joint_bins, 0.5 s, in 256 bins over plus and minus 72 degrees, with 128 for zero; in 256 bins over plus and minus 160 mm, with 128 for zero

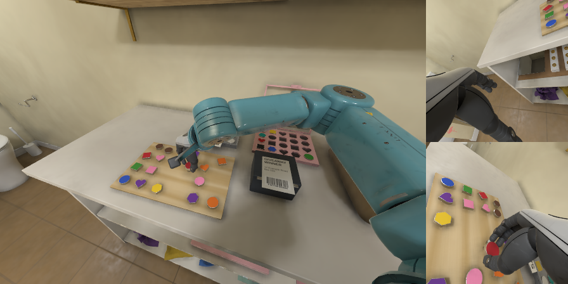R joints 112 38 -88 125 59 -83 78, 520 -92 60, 2 0 -100, 98 18 2, 26, tips 16 26 124, 24 67 125, 6 68 125. L joints 54 112 -31 141 81 -55 48, 418 363 83, 0 0 -100, -100 0 0, 96, tips 15 12 123, 21 -106 124, 4 -106 125. Torso joints 158. Base. Head -24 38. Camera 216 -35 381, 72 -32 -62, -41 -91 0

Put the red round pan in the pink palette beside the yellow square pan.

138 158 136 126 148 133 97 30 128 128 128 128 128 128 128 128 128 128 128 128 128 128 128 128 255 128 128 128 128 128 128 128 128 128 128 128 128 128 128 128
